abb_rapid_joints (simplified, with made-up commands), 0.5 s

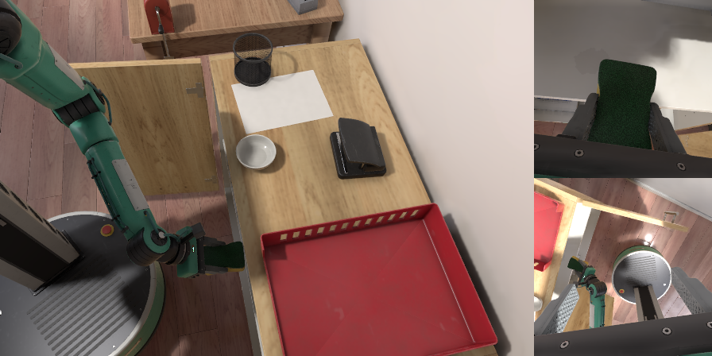R joints 113 4 -89 74 -68 99 -108, 573 80 1311, 0 0 -100, 0 -100 0, 110. L joints -21 14 -12 102 -37 -66 81, 389 375 686, 42 57 -71, 80 -60 -1, 57. Torso joints 738. Camera 653 220 1663, -31 36 -88, 70 71 4
T_ROB_R: MoveAbsJ [113.3,4.5,-88.8,74.2,-68.3,99.0,-108.3], v10, fine, tool0;
T_ROB_R: g_MoveTo 110.0;
T_ROB_L: MoveAbsJ [-20.7,13.7,-11.5,102.0,-36.9,-66.4,81.3], v10, fine, tool0;
T_ROB_L: g_MoveTo 56.8;
Set_torso [737.5];

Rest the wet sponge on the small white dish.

T_ROB_R: MoveAbsJ [113.3,4.5,-88.8,74.3,-68.3,99.0,-108.2], v10, fine, tool0;
T_ROB_L: MoveAbsJ [-22.2,13.0,-10.7,106.7,-37.1,-69.8,80.0], v50, fine, tool0;
T_ROB_L: g_MoveTo 56.1;
